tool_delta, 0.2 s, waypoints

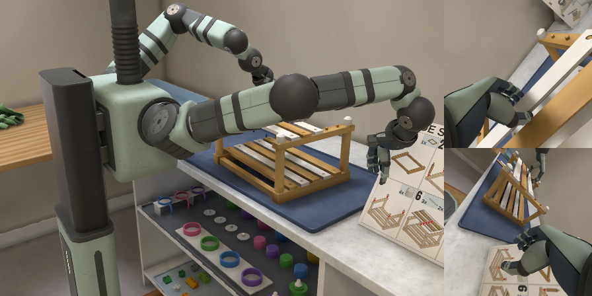R 352 459 955, -1 100 0, -11 -1 99, 42, tips 13 12 105, 18 66 105, 3 66 105, -11 67 102. L 172 434 1339, 4 100 -4, -86 1 -51, 32, tips 13 -16 104, 18 -60 106, 4 -61 105, -11 -61 102. Base. Camera 634, -1 38 93, 100 2 0

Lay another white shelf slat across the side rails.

R501500500500500500501t500500500i500500500m500500499r500500500 L493502495500500503507t499506500i500500500m500500500 B500500500
